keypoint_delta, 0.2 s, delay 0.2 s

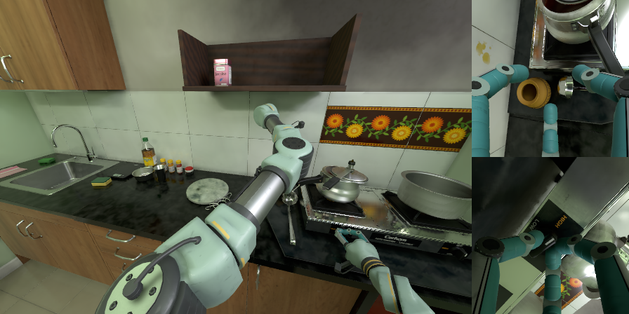R 425 531 452, 10 24 97, -10 -96 25, 7, tips 0 -17 145, 5 9 142, -3 6 139. L 272 270 677, 66 74 16, 25 -1 -97, 55, tips 0 36 147, 31 -18 147, -31 -18 147. Camera 616, 0 40 92, 100 0 0

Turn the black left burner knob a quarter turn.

R504500498515511495494494503t500528481i476480476m520485481 L501500500498501505501501496t500500500i500500500m500500500
